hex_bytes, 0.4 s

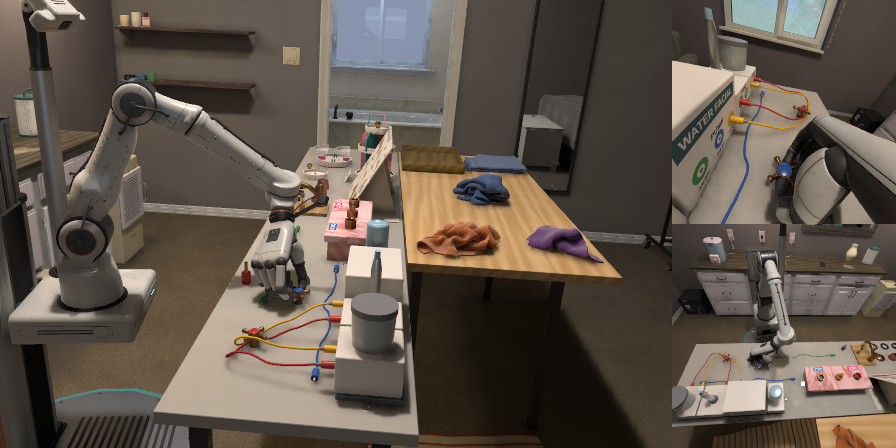R -67 659 1286, 34 93 -14, -38 0 -92, 10, tips 24 43 155, 25 88 157, 9 61 105, -14 57 94, -31 55 85. Base. Camera 672, 1 34 94, 100 -4 0

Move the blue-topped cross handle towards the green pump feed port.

8128067CE800800800FFF8058377D281979D7C58017FE7B48028047D68108177BB800800800
